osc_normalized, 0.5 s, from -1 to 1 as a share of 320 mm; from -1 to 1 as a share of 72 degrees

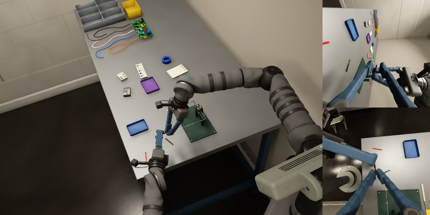R 616 -240 138, 19 33 -92, 86 -50 0, 4. L 637 -193 147, 51 -85 -13, -13 -22 97, 20. Camera 66 438 1288, 43 -51 -75, -83 -55 -10

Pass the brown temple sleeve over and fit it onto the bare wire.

[0.000, 0.000, 0.000, 0.000, 0.000, 0.000, 1.00, 0.000, 0.000, 0.000, 0.000, 0.000, 0.000, 1.00]
